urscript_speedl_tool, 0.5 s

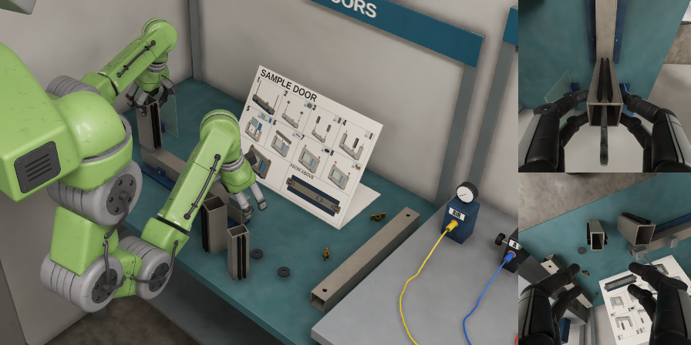R -24 1112 1240, 19 94 29, -50 -16 85, 70, tips 18 -43 147, 18 43 146, -18 43 147, -18 -43 146. L -298 1149 1662, -23 95 19, -67 -1 -74, 38, tips 18 27 146, 18 -28 146, -18 -28 146, -18 27 146. Base. Camera 2121, 1 64 77, 100 -1 0

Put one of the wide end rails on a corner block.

speedl(in_tool([0.000, 0.000, 0.000, 0.00, 0.00, 0.00]), a=5) # right
rq_move(114) # right
set_thumb([0.000, 0.000, 0.000]) # right
set_index([0.000, 0.000, 0.000]) # right
set_middle([0.000, 0.000, 0.000]) # right
set_ring([0.000, 0.000, 0.000]) # right
speedl(in_tool([0.009, 0.000, 0.030, 0.00, 0.00, 0.00]), a=5) # left
rq_move(208) # left
set_thumb([0.000, 0.000, 0.000]) # left
set_index([0.000, 0.000, 0.000]) # left
set_middle([0.000, 0.000, 0.000]) # left
set_ring([0.000, 0.000, 0.000]) # left
set_base([0.000, 0.000, 0.000])
